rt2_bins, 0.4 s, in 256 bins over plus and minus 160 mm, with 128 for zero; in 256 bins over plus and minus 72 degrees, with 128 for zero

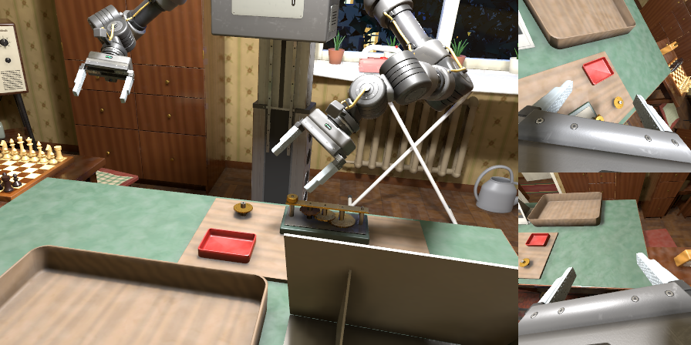R 457 -345 257, 78 19 -60, 33 -94 13, 110. L 567 211 187, 41 -60 -68, -56 -76 33, 110. Base. Camera 1345 394 539, -86 -29 -42, -33 94 3

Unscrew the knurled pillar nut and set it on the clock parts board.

0 128 128 128 128 128 128 0 117 126 126 147 135 112 0 128 128 128
